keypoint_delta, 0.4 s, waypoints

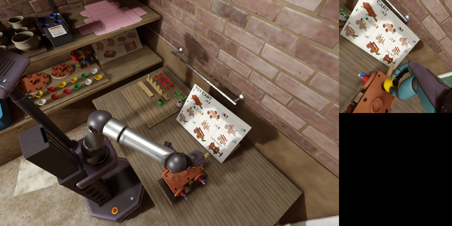R 116 871 325, 5 100 0, 81 -4 59, 21, tips 15 28 124, 24 64 125, 6 65 125, -10 43 56, -22 42 51. Base. Camera 1865, 0 81 59, 100 1 0

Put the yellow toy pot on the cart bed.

R499502501512500509489501491t501508498i500498499m500495498r500500500l500500500 B500500500
